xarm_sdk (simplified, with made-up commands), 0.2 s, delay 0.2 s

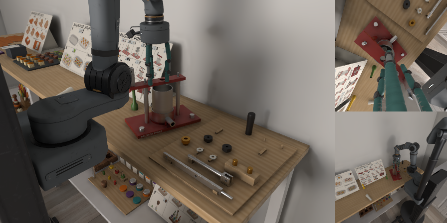R 460 60 201, 1 0 -100, -29 -96 0, 63. Base. Camera -152 -612 546, 62 62 -47, 71 -71 0
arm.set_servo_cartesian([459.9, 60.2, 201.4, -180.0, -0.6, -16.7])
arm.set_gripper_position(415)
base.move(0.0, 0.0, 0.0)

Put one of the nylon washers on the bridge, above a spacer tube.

arm.set_servo_cartesian([453.9, 12.2, 214.3, -180.0, -0.1, 9.1])
arm.set_gripper_position(267)
base.move(0.0, 0.1, 0.0)
